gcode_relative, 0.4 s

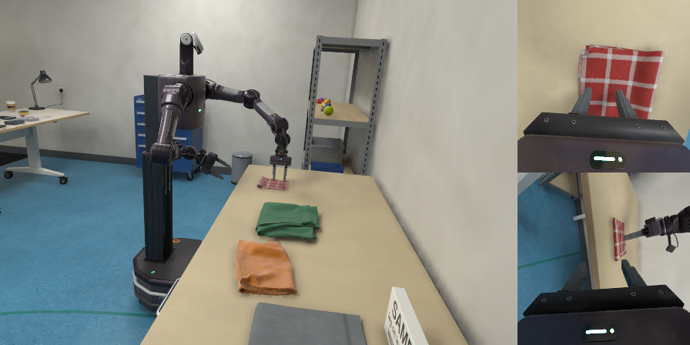R 292 -87 858, 87 19 -46, 47 0 88, 65. L 578 -38 835, 1 -19 -98, -100 1 -1, 44. Base. Camera 668 -1842 1417, -11 95 -29, 99 13 6

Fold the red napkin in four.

T1 G91 G1 X-23.3 Y11.5 Z-22.0 A0.0 B-3.2 C-0.1 S65.3
T2 G91 G1 X-0.9 Y-0.2 Z-8.0 A-0.2 B0.8 C0.0 S44.5
